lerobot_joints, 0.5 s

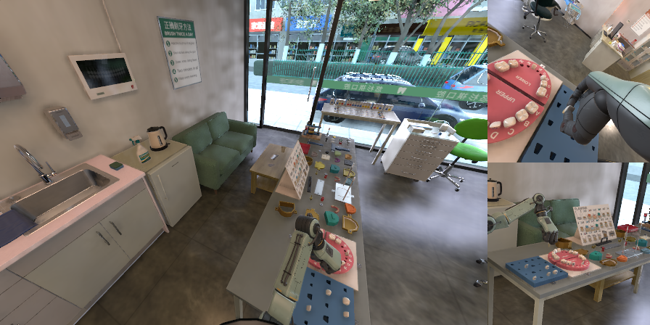R joints 25 15 100 -35 -108 74, 483 -306 122, 4 6 -100, -37 -93 -7, 1, tips 22 40 128, 25 67 130, 8 54 76, -13 52 68. Torso joints 797. Base. Head 5 36. Camera 117 7 916, 81 7 -59, 8 -100 0
{"j1.pos": 25.1, "j2.pos": 14.6, "j3.pos": 100.2, "j4.pos": -34.9, "j5.pos": -108.1, "j6.pos": 74.0, "grip.pos": 1, "thumb_x.pos": 22.4, "thumb_y.pos": 40.3, "thumb_z.pos": 128.4, "index_x.pos": 24.8, "index_y.pos": 66.7, "index_z.pos": 130.4, "middle_x.pos": 8.3, "middle_y.pos": 53.8, "middle_z.pos": 75.9, "ring_x.pos": -13.3, "ring_y.pos": 52.0, "ring_z.pos": 67.7, "t1.pos": 796.8, "forward.pos": 0.0, "left.pos": 0.0, "turn_left.pos": 0.0, "pan.pos": 4.9, "tilt.pos": 35.9}

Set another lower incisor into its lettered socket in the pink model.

{"j1.pos": 25.0, "j2.pos": 14.6, "j3.pos": 100.3, "j4.pos": -35.0, "j5.pos": -108.2, "j6.pos": 74.0, "grip.pos": 0, "thumb_x.pos": 23.0, "thumb_y.pos": 45.4, "thumb_z.pos": 126.1, "index_x.pos": 25.3, "index_y.pos": 63.1, "index_z.pos": 127.8, "middle_x.pos": 8.2, "middle_y.pos": 53.3, "middle_z.pos": 76.6, "ring_x.pos": -13.3, "ring_y.pos": 52.1, "ring_z.pos": 67.8, "t1.pos": 746.4, "forward.pos": -0.1, "left.pos": 0.0, "turn_left.pos": 0.0, "pan.pos": 4.9, "tilt.pos": 35.9}
